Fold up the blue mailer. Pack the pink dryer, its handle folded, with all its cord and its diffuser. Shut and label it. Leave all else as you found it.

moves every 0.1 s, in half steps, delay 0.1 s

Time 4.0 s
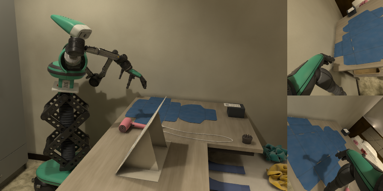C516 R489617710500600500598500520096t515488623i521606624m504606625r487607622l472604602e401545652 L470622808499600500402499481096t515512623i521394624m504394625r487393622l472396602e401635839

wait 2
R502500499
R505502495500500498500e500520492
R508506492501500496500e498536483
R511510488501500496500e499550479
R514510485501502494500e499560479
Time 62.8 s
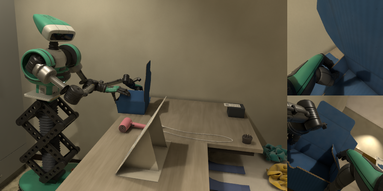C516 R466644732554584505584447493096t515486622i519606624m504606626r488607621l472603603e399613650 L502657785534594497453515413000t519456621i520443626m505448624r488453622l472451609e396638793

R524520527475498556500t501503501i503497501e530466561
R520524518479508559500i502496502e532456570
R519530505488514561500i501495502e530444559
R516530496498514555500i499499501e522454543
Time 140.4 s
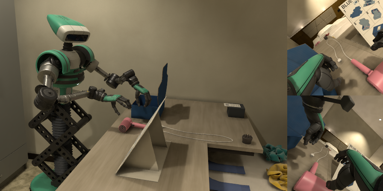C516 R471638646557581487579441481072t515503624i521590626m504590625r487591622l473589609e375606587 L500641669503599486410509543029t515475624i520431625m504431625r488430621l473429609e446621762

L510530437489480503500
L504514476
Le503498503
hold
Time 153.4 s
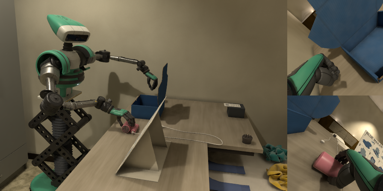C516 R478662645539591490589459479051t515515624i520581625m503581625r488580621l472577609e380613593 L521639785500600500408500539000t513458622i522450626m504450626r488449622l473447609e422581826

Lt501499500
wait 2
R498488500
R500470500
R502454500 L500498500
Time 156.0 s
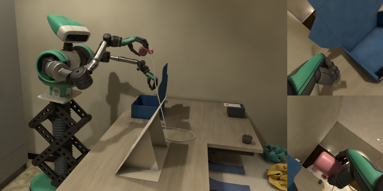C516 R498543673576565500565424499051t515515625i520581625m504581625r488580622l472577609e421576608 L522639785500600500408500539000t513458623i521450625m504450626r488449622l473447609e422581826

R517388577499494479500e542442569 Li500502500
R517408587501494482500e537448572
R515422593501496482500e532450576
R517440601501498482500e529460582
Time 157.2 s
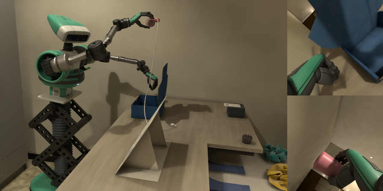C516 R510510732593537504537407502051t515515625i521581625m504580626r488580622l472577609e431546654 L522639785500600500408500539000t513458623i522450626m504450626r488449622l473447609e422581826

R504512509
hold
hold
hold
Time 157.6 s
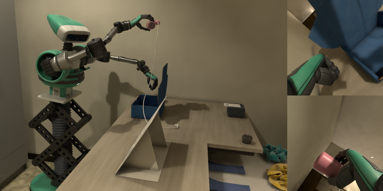C516 R511513734592538504538408502051t514515625i521580625m504580626r488580622l472577609e430546655 L522639785500600500408500539000t513458623i522450626m504450626r488449622l473447609e422581826

hold
hold
R496496499
hold
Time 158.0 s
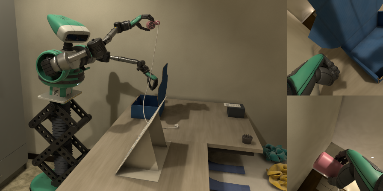C516 R511513734592538505538408502051t514515625i521580625m504580626r488580622l472577609e430546655 L522639785500600500408500539000t513458623i522450626m504450626r488449622l473447609e422581826

hold
hold
hold
R498536508498500508500e495492495
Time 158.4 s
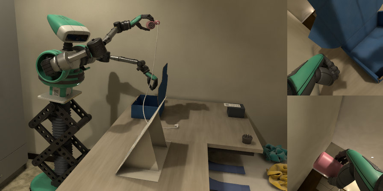C516 R511512734592538505538408502051t514515625i521580625m504580626r488580622l472577609e430546655 L522639785500600500408500539000t513458623i522450626m504450626r488449622l473447609e422581826

R498574514498500514500t502538489m500488498e489478493
R500598516499500518500e486472497
R501598513499500518500e490482498
R499602510499500518500e502506499
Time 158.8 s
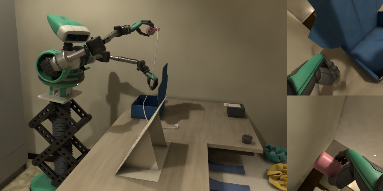C516 R511528737588547504547412502051t515515625i521581625m504581626r488580622l472577609e428542654 L522639785500600500408500539000t513458623i522450626m504450626r488449622l473447609e422581826

R499602510499500520500e512524503
R501604513499500520500e515532506
R501604513499500520500e516538508
R499600512497500518500e514536503
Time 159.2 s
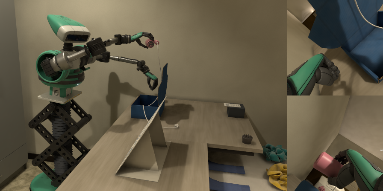C516 R511550739581558504558419502051t515515625i521581625m504581626r488580622l472577609e431548655 L522639785500600500408500539000t513458623i522450626m504450626r488449622l473447609e422581826

R500600508497500518500e513536505
R503594503498500516500
R504596499500500516500e516560500
R502594499500500516500
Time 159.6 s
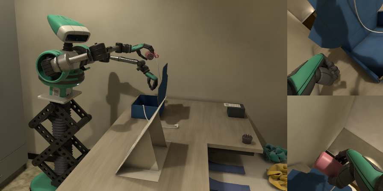C516 R512570740573568503568426503051t515515625i521581625m504581626r488580622l472577609e434556656 L522639785500600500408500539000t513458623i522450626m504450626r488449622l473447609e422581826

R502594499499500518500
R504592499498500516500e510560502
R504594499498500516500e508562502
R502594499500500516500e506570501
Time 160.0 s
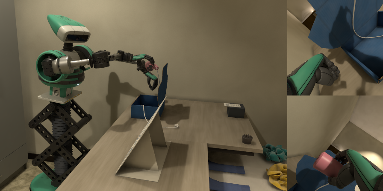C516 R512593740564577503577436504051t515515625i521581625m504581626r488580622l472577609e436569656 L522639785500600500408500539000t513458623i522450626m504450626r488449622l473447609e422581826

R503594497500500516500e502570500
R505594497500500516500t503538489m501488497r500495500e499560504
R505592497500500516500e497548505
R502594499500500516500e496550509
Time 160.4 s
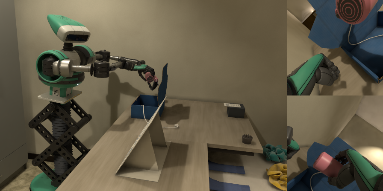C516 R513613739554584503584446504051t515515625i521581625m504581626r487580622l472577609e436581657 L522639785500600500408500539000t513458623i522450626m504450626r488449622l473447609e422581826

R504594499498500516500e491560510
R505590497498500516500e489564512
R505584497498500514500e489552512
R505576495499500510500e491536510
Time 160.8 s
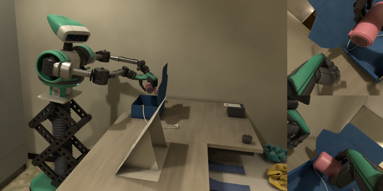C516 R514630739545589502589455504051t515515625i521581625m504581626r487580622l472577609e435593659 L522639785500600500408500539000t513458623i522450626m504450626r488449622l473447609e422581826

R508568494500500506500
R508566492500500506500e485540509
R506564493500500506500e483542510
R503558495500500506500
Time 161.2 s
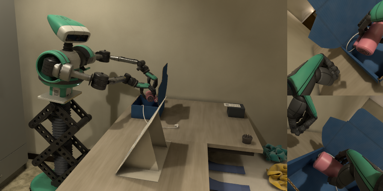C516 R515646738539592502592461504051t515515625i521581625m504581626r487580622l472577609e432600662 L522639785500600500408500539000t513458623i522450626m504450626r488449622l473447609e422581826

R503550495501500504500
R503540497
R500532498500500502500
R500526500
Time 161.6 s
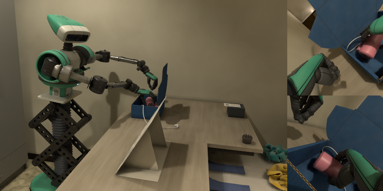C516 R516655737537593502593463504051t515515625i521581625m504581626r487580622l472577609e430604664 L522639785500600500408500539000t513458623i522450626m504450626r488449622l473447609e422581826

R498524501500500502500
R498514501
hold
hold
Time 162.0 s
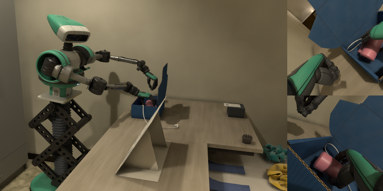C516 R516659737536593501593464505051t515515625i521581625m504581626r487580622l472577609e429605665 L522639785500600500408500539000t513458623i522450626m504450626r488449622l473447609e422581826

hold
R500504498t501520497i500490499m500494499r500497500
R500508500t500501500i500499500m500499500r500499500
R498508500t500499500i500501500m500501500r500501500l500501500e494514500
Rt500499500i500502500m500502500r500502500l500502500e494514500
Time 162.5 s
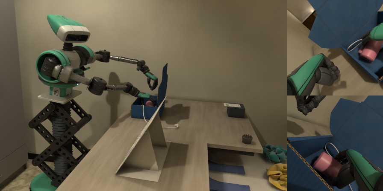C516 R516660737536593502593464505054t516512625i521581626m504581626r487580622l472577609e429606666 L522639785500600500408500539000t513458623i522450626m504450626r488449622l473447609e422581826

Rt500499500i500503500m500503500r500503500l500503500
Rt500499500i500503500m500503500r500504500l500504500 L496498499
Rt500491499i500508500m500508500r500508500l500511500 L475504500501498504500
R498496500t500489499i500508500m500508500r500508500l500512499 L453508498504496509500
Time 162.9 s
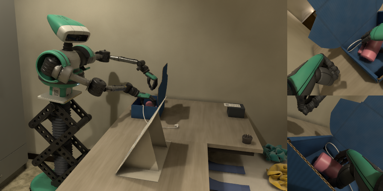C516 R516660737536593502593464505061t516509625i521586626m504585626r487585622l472583610e428608666 L520639785499600500408499539000t513458623i522450626m504450626r488449622l473447609e421580827

R492478498t500493500i500505500m500505500 L436508498503494511500
R486456498t500499500i500500499m500501500 L431508497503492511500
R484436498500498502500i500498500e516476471 L430508499505492514500
R486424497499496504500e520464472 L431510497505494514500
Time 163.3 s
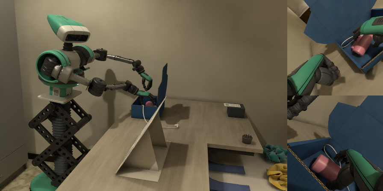C516 R514653737536593502593464505072t515503624i521590625m504590626r487590622l473590609e430606662 L506641785491600503406491534000t513458623i522450626m504450626r488449622l473447609e413577830

R492416492500496508500t500501500e520460470 L433510497503494513500
R494414484499494510500e515466467 L432510499503494513500
R488426460499488512500e509480442 L430510499505492514500
R481440431497480514500 L431508497505492514500
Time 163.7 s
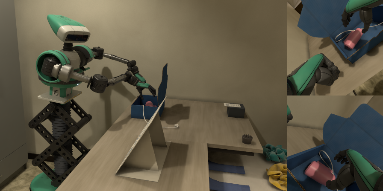C516 R511637734530595503595470510071t515504624i521589626m504590626r487590622l473590609e433599654 L492643785483598505406482529000t513458623i522450626m504450626r488449622l473447609e406574832

R474456407496476515500 L431510497505494514500
R473464396498476516500 L431510497503494513500e466492506
R474474386498482516500 L432510499503494513500
R475482380497488512500e468488391 L436508498503494511500
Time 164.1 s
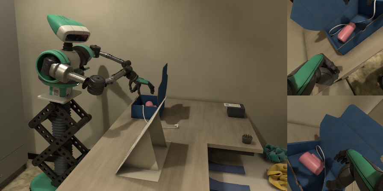C516 R505629714520598505595480525070t515504624i521589626m504590626r487590622l473590609e430597632 L478645784474596506407473524000t513458623i522450626m504450626r488449622l473447609e399571834

R479492371498494508500e456490392 L455506499502494509500
R481500363499500504500e445494393 L476504498
R477506358499506504500e434498396 L492500500501500502500
R471508356499506504500e424496402 L498500500
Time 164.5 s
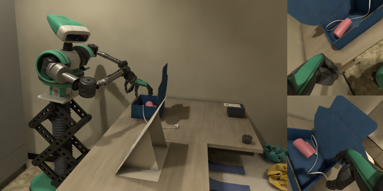C516 R500628687517598504595483526070t515504624i521589626m504590626r487590622l473590609e419596610 L471646785470595507407470521000t513458623i522450626m504450626r488449622l473447609e395570834

R464506361499506504500e414492408
R457506363500506502500e406486414
R446508366500506502500e399482420
R439508369499506504500e390476429
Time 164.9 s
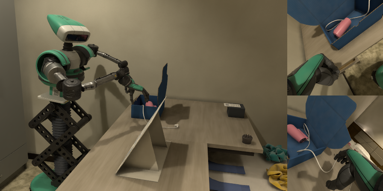C516 R490629657516599503596484521070t515504624i521589626m504590626r487590622l473590609e400594592 L471646784470595507407469521000t513458623i522450626m504450626r488449622l473447609e396570834

R430508377499506504500e385472440
R422508387499508504500e379464448
R410510399
R411506411500506502500
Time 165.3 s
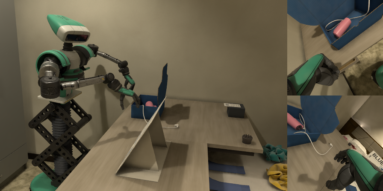C516 R476631637515599502597485518070t515504624i521589626m504590626r487590622l473590609e376587582 L471646784470595507407469521000t513458623i522450626m504450626r488449622l473447609e396570834

R440504443
R474502479
hold
hold
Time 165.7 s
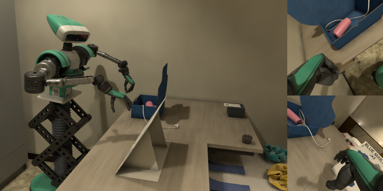C516 R468631630514599502598486516070t515504624i521589626m504590626r487590622l473590609e365582580 L471646785470595507407469521000t513458623i522450626m504450626r488449622l473447609e396570834

R502500499
B502499504
B506495516
R500500500 B513490534
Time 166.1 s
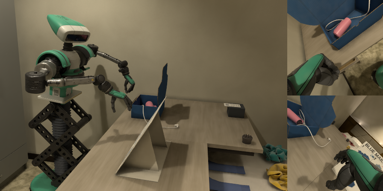C516 R469631631514599502597485518070t515504624i521589626m504590626r487590622l473590609e368582579 L470646786470595507407469520000t513458623i522450626m504450626r488449622l473447609e395570833

B520486551
B526483563
B529481569
B529481569
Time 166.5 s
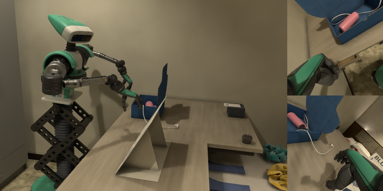C516 R489631640513599505593486533070t515504624i521589626m504590626r487590622l473590609e397582573 L465646793469595502405469504000t513458623i522450626m504450626r488449622l473447609e382570828

B526483563
B521486552
B514490537
B507495518
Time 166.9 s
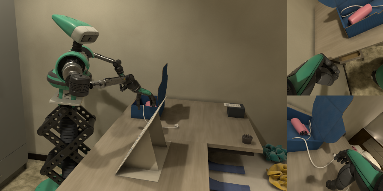C516 R506631652512599507587486547070t515504624i521589626m504590626r487590622l473590609e424582572 L459646799469595497405469490000t513458623i522450626m504450626r488449622l473447609e371570822

R496496501500500500500
hold
hold
hold
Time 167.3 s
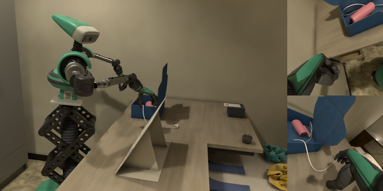C516 R506631653512599507587486548070t515504624i521589626m504590626r487590622l473590609e426582572 L458646800469595497405469489000t513458623i522450626m504450626r488449622l473447609e371570821

R502502499
hold
hold
hold
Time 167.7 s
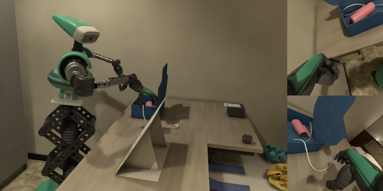C516 R506631653512599507587486547070t515504624i521589626m504590626r487590622l473590609e426582572 L459646800469595497405469489000t513458623i522450626m504450626r488449622l473447609e371570821

R537510499504500507500t500505500i500496500m500495500r500496499l500496500
R575522497507498514500r500491499l500496500
R598528496508498518500t500505500i500496500m500495500r500496500l500497500
R596528496508498518500t499505500i500496500m500495500r500495500l499501499
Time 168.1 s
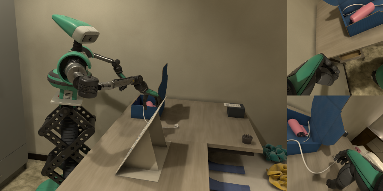C516 R520635652502599511588493548061t516509624i521585626m504585626r487584622l474583611e434587576 L459646800469595497405469489000t513458623i522450626m504450626r488449622l473447609e371570821

R594526497510498519500t499505500i500495500m500495500r500497500l499503498
R591526499508500517500t500503500i500499500m500499499l499501498
R592530505507500512500t501513499i500494500m500496499l499500498
R590536511504500507500t500502500i500499500m500499500l499502498
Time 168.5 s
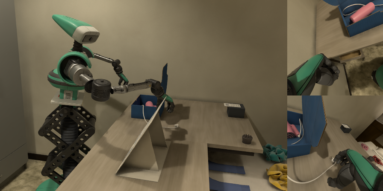C516 R536640652492598516588499548052t515514624i521582626m504582625r487581621l473583610e448593588 L459646800469595497405469489000t513458623i522450626m504450626r488449622l473447609e371570821

R586540518t500509499i500494499m500496499l499500499e560518573
R577540520t500495500i500501500m500501500e554512572
R550526515m500501500l500499500
hold
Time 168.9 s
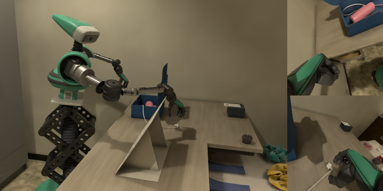C516 R551648655490598517588501548048t515516624i521579625m504580625r487581621l472583609e459596601 L459646800469595497405469489000t513458623i522450626m504450626r488449622l473447609e371570821

hold
hold
R498500500500500500500
hold
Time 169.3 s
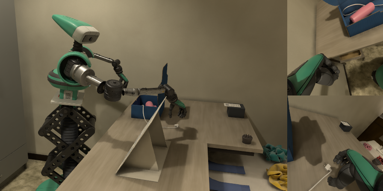C516 R552648655491598517588500548051t515514624i521580626m504581625r487581621l472583609e459596601 L459646800469595497405469489000t513458623i522450626m504450626r488449622l473447609e371570821

hold
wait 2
R502500500
hold
hold
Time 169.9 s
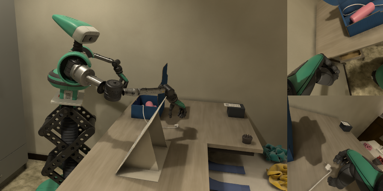C516 R552648655491598517588500548051t515514624i521580626m504581625r487581621l472583609e459596602 L459646800469595497405469489000t513458623i522450626m504450626r488449622l473447609e371570821

R500498500
hold
hold
R510520511i500499500m500499500r500496500l500496500
R518542519t500508500i500496500m500498500
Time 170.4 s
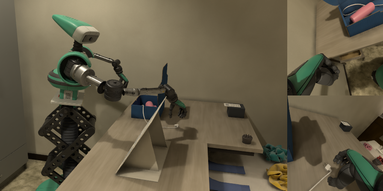C516 R553650657491598517588500548051t515514624i521580626m504580625r487579621l472581609e460596603 L459646800469595497405469489000t513458623i522450626m504450626r488449622l473447609e371570821

R519554523t500502500i500498500r500498500l500497500
R514548518t500505500i500497500r500499500l500499500
R507544512t501513498i500492499m500495499
R502538507t500501500i500498500m500499500
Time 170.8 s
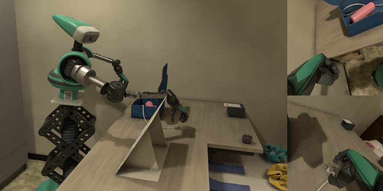C516 R556660660491598517588500548036t516524623i521573625m504577625r487577621l472579609e462600610 L459646800469595497405469489000t513458623i522450626m504450626r488449622l473447609e371570821

R501536504t499497500i500501500m500498500
R501534504t499492501
R501522504
hold
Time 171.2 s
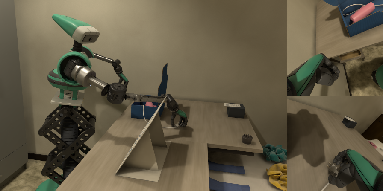C516 R556665661491598517588500548043t515517624i521576625m504576625r487577621l472579609e462603613 L459646800469595497405469489000t513458623i522450626m504450626r488449622l473447609e371570821

hold
Rm500501501
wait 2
R499502498
Rm499501500
hold
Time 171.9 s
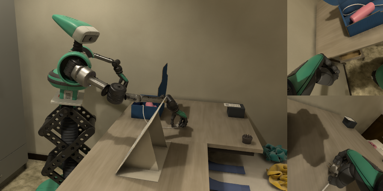C516 R556665661491598517588499548044t515517624i521576625m504576625r487577621l472579609e462603612 L459646800469595497405469489000t513458623i522450626m504450626r488449622l473447609e371570821

Rm499501500
hold
Rt500503500i500497500m500498500r500497500l500496500
R500502500t500505500i500495500m500496500r500495500l500494500
Ri500495500l500494500
R500502500t500504500i500495500m500496500r500495500l500494500
Rt500504500i500495500m500496500r500495500l500494500
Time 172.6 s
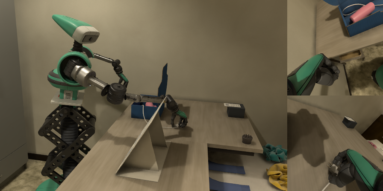C516 R556665661491598517588499548036t515521624i521572625m504574625r487573621l472573609e462603612 L459646800469595497405469489000t513458623i522450626m504450626r488449622l473447609e371570821

Ri500495500m500496500r500495500l500495500
Rt500504500i500494500m500496501r500495500l500495500
Rt500504500i500494500m500496501r500495500l500495500
Rt500504500i500494500m500496501r500495500l500495500
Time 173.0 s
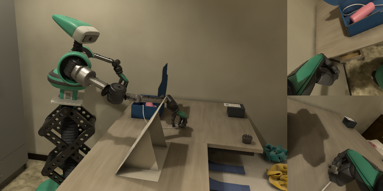C516 R556665661491598517588499548028t515525624i521566626m504570625r487567621l472567609e462603613 L459646800469595497405469489000t513458623i522450626m504450626r488449622l473447609e371570821

Rt500499500i500499500m500495500r500495500l500495500
Rm500494500r500495500l500495500
Rm500494500r500495500l500495500
Rm500495500r500495500l500495500
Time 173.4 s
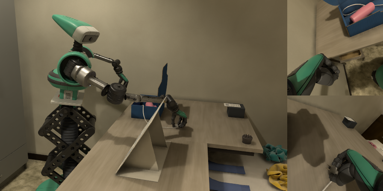C516 R556665661491598517588499548025t515524625i521565626m504564625r487560621l472561609e462603613 L459646800469595497405469489000t513458623i522450626m504450626r488449622l473447609e371570821

Rm500495500r500495500l500495500
Rt500503500i500497500m500499500r500499500l500500501
Rt501517496i499491497m500497498l500502500
Rt503530490i499484494m500494497
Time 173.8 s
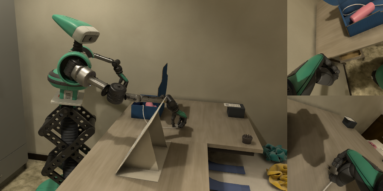C516 R556665661491598517588499548023t515524625i521563626m504562625r487556622l472557610e462603613 L459646800469595497405469489000t513458623i522450626m504450626r488449622l473447609e371570821

Rt504538485i499480492m500491496
Rt504535485
Rt504535486i499479492m501489496r500499500l500499500
Ri499478492m501488496
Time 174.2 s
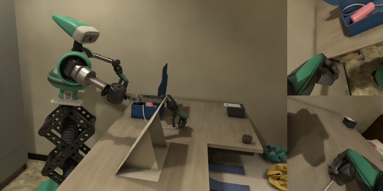C516 R556665661491598517588500548020t515528624i521563626m504562625r487557622l472559609e462603613 L459646800469595497405469489000t513458623i522450626m504450626r488449622l473447609e371570821

hold
hold
hold
R500480500
